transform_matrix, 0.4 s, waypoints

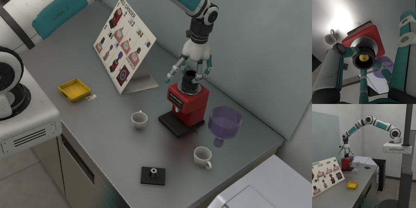R 728 17 245, 0 0 -100, 20 -98 0, 47, tips 0 -31 146, 106 -34 135, 18 26 146, -19 25 146, -106 -34 135. Base. Camera -45 -662 975, 50 56 -66, 79 -60 9
matrix: 0.979 0.201 -0.002 0.728 0.201 -0.979 -0.002 0.017 -0.003 0.001 -1.000 0.245; gripper: 0.047; thumb: 0.000 -0.031 0.146; index: 0.106 -0.034 0.135; middle: 0.018 0.026 0.146; ring: -0.019 0.025 0.146; little: -0.106 -0.034 0.135
base: 0.000 0.000 0.000

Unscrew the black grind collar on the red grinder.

matrix: 0.496 0.868 0.000 0.728 0.868 -0.496 0.003 0.017 0.002 -0.001 -1.000 0.246; gripper: 0.032; thumb: 0.000 -0.003 0.131; index: 0.096 -0.031 0.142; middle: 0.004 0.006 0.135; ring: -0.004 0.005 0.134; little: -0.096 -0.031 0.142
base: 0.000 0.000 -0.001
